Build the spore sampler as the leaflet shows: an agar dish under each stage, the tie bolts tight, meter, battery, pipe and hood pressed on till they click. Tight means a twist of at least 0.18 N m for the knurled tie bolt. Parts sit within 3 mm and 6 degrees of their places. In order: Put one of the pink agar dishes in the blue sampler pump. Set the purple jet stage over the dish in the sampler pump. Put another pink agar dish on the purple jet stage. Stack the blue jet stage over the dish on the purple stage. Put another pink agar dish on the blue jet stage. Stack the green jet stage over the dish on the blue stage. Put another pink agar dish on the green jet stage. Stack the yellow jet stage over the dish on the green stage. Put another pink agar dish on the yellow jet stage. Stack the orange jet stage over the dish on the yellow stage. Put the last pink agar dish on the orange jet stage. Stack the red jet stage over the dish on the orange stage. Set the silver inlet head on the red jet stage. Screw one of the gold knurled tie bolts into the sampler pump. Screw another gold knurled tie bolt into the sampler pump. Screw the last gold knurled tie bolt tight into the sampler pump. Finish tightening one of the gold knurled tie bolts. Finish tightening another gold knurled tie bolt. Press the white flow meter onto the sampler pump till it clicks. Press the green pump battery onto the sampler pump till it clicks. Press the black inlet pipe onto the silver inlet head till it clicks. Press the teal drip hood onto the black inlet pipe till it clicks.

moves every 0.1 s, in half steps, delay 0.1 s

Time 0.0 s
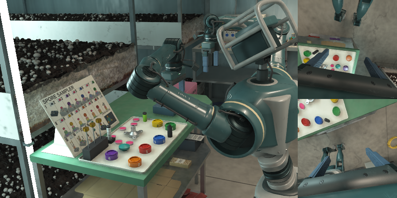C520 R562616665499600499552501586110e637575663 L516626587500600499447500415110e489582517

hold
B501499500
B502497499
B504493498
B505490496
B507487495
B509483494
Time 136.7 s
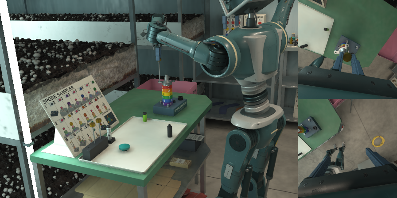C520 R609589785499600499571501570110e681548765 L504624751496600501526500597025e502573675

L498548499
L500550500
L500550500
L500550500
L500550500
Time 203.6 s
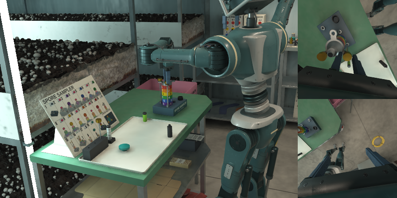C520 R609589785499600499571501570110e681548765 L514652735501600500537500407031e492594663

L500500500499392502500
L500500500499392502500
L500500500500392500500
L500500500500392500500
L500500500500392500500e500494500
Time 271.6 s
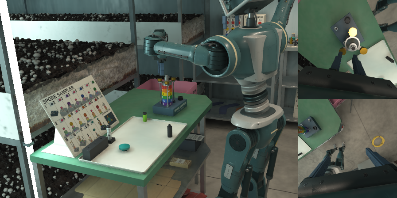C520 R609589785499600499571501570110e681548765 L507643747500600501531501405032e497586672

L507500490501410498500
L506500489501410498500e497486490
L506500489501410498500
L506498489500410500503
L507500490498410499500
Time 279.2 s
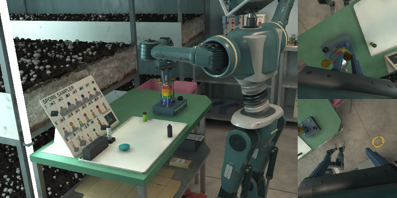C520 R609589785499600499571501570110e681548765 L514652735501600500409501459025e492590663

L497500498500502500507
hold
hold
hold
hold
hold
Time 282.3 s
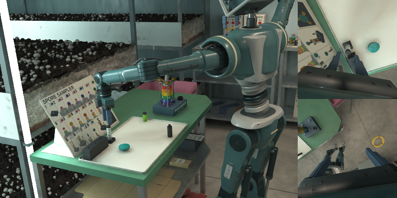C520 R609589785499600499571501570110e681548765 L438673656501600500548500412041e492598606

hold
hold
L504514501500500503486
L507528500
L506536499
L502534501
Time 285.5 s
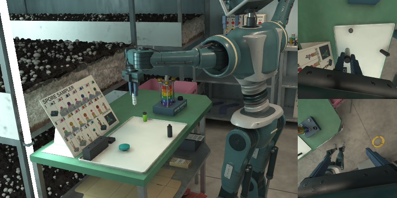C520 R609589785499600500571501570110e681547765 L471655702499600500576500435019e487591628

L558458586500480500500e505476576
L558458583501480498500e510472577
L558458583501480498500
L558458583502480501500
L559460584502482501500
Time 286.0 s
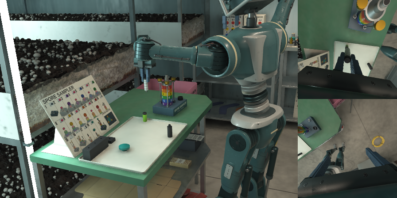C520 R609589785499600500571501570110e681548765 L487644724500600500586500450019e488585649

L559458584500482500500
L559460584500480500500
L559476584500480500500
L557496585503482500500
L553530577503484500500
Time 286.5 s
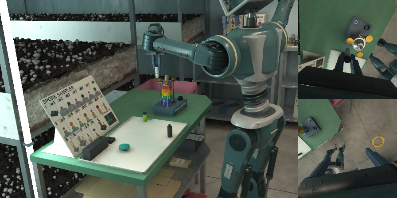C520 R609589785499600500571501570110e681548765 L503634747499600499594500466019e497581672

L545560566500484500500
L534584551500488500500
L524596538502492501500
L517600530502494501500
L517592528500494500500
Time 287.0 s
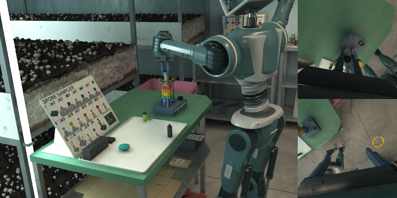C520 R609589785499600499571501570110e681548765 L514650763500600500598500478019e508589688

L514570521500494500500
L511548516
L504524508
hold
hold
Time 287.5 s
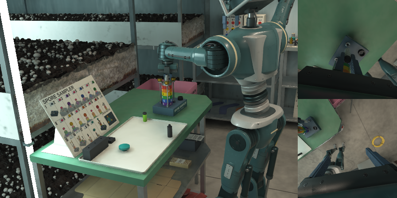C520 R609589785499600499571501570110e681548765 L517667768500600500598500482019e514599693

hold
hold
L500500513
L500502523
L503510520
L500516510
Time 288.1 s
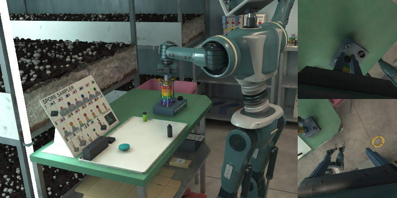C520 R609589785499600499571501570110e681548765 L517667770500600500598500482019e517600696

L500518503
L499516502
L500516500
L500514500
L500510500
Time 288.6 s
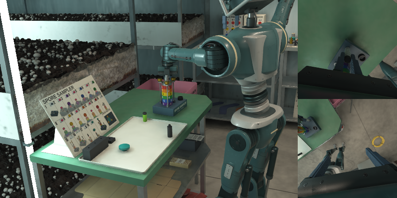C520 R609589785499600499571501570110e681548765 L517671771500600500598500482019e519602697

hold
hold
L500506500
L500512500
L500520500
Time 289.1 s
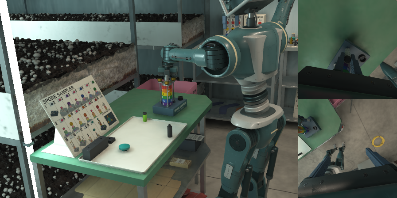C520 R609589785499600499571501570110e681548765 L517672771500600500598500482019e519603697

L500526500
L500532500
L498534499
L498536499
hold
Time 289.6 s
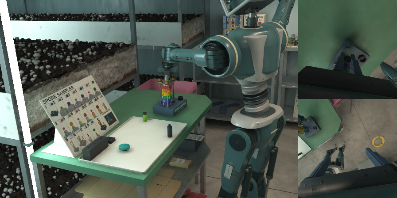C520 R610589785499600500571501570110e681547765 L518673772499600500598501482019e520603698

hold
L498524499
L500512500
L500502500500498500500
L500494500
L500492500
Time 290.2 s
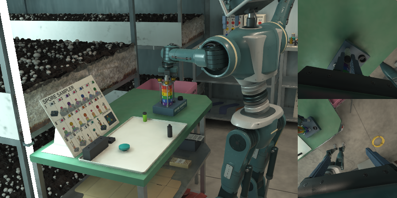C520 R609589785499600499571501570110e681548765 L518673772499600500598501482019e520603698

hold
hold
L500496500500500500510
L500498500
hold
L500504500
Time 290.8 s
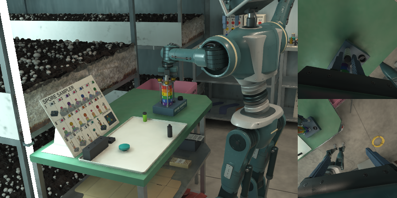C520 R609589785499600500571501570110e681547765 L517672772499600500598501482029e519603698

L500504500
hold
hold
hold
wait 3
L498482499
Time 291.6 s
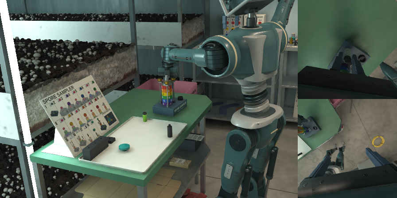C520 R609589785499600499571501570110e681548765 L517672772499600500598501482029e520603698

L498460496
L494436488501498498500
L485422476504496498503
L474416461507492498500
L468418449508488499500e434442431
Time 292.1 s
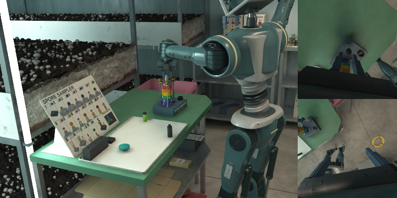C520 R609589785499600499571501570110e681548765 L516660769500600501599500484030e514596693

L466422442508488499500
L466426439508488499503
L457446433511486498500
L452474427511484498500
L452512427511484498500
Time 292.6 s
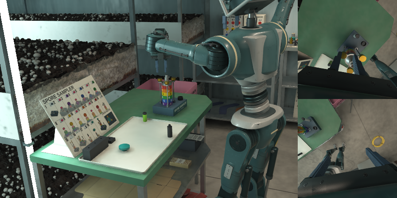C520 R609589785499600499571501570110e681548765 L506641754500599510600501495035e498584673

L457546433510486500503
L460570437507486500500
L463576440507488500500
L462578441509488502500
L462576441509488502503
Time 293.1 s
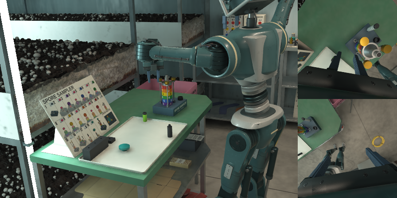C520 R609589785499600499571501570110e681548765 L495653736498598519600500508038e488589651

L461578438509488502500
L462576441509488502500
L465572444509488502500e499524444
L467566448509488502500
L473552460507492500500
